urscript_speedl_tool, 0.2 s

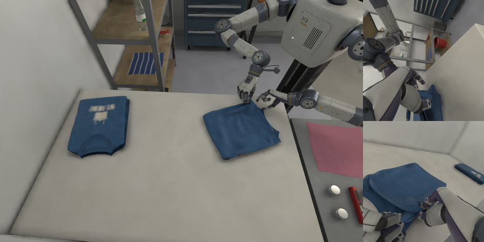R 344 780 625, 16 95 -27, -79 -4 -61, 1, tips 17 36 125, 22 52 126, 8 51 126, -13 47 122, -28 49 109. L 422 802 619, -65 75 -11, 39 21 -90, 25, tips 15 -19 124, 15 -75 125, 6 -43 74, -10 -40 66, -22 -39 59. Base. Camera 1641, -2 84 54, 100 2 0

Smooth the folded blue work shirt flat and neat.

speedl(in_tool([0.000, 0.000, 0.000, 0.00, 0.00, 0.00]), a=5) # right
rq_move(255) # right
set_thumb([0.000, 0.000, 0.000]) # right
set_index([0.000, 0.000, 0.000]) # right
set_middle([0.000, 0.000, 0.000]) # right
set_ring([0.000, 0.000, 0.000]) # right
set_little([0.000, 0.000, 0.000]) # right
speedl(in_tool([-0.006, -0.006, 0.025, 0.00, 0.00, 0.00]), a=5) # left
rq_move(187) # left
set_thumb([0.000, 0.000, 0.000]) # left
set_index([0.000, 0.000, 0.000]) # left
set_middle([0.000, 0.000, 0.000]) # left
set_ring([0.000, 0.000, 0.000]) # left
set_little([0.000, 0.000, 0.000]) # left
set_base([0.000, 0.000, 0.00])
